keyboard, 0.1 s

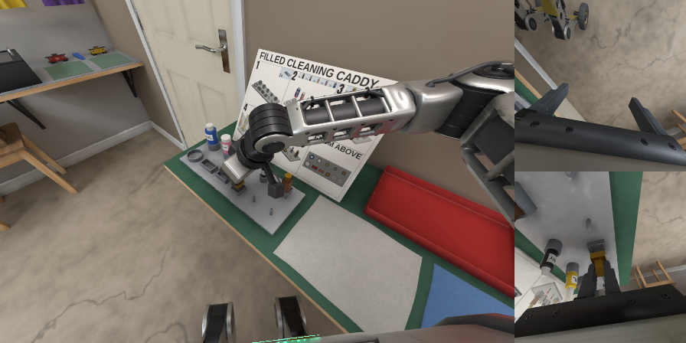R -52 343 292, -35 89 30, -66 0 -75, 14. L -437 207 117, 0 100 0, -100 0 -9, 110. Base. Head -5 48. Camera 412, 0 74 67, 100 0 0

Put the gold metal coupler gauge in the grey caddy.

R> f1 x5
